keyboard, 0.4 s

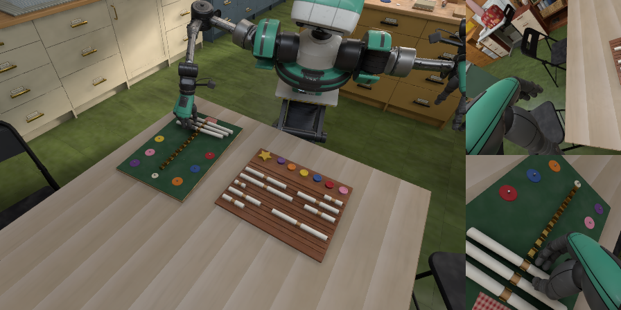R -152 710 906, 16 94 29, -40 34 -85, 17, tips 15 30 125, 24 62 125, 7 63 126, -10 40 62, -22 39 56. L 602 442 625, 0 100 0, 8 0 100, 96, tips 15 12 123, 21 -106 124, 4 -106 125, -13 -107 122, -28 -104 102. Base. Camera 760, 1 70 71, 100 -2 0

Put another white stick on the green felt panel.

R> d38 r28 s43 k3 e1 j2 ring 0 0 3 little 1 0 3
